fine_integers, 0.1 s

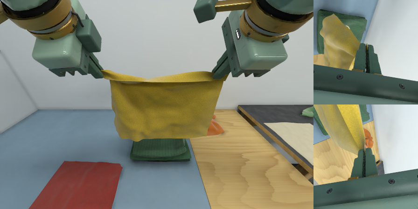R 470 -149 1232, 67 0 -75, 75 0 67, 3. L 468 141 1235, 67 0 -75, 74 9 66, 4. Base. Head 0 31. Camera 192 0 1312, 85 0 -52, 0 -100 0
47015,-14942,123211,17942,17956,6808,267,46830,14140,123486,17075,18629,6539,362,0,0,0,-6,5483

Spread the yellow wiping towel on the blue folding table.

46998,-14951,123225,17937,17951,6809,466,46813,14137,123502,17071,18624,6543,609,-88,897,0,-5,5485
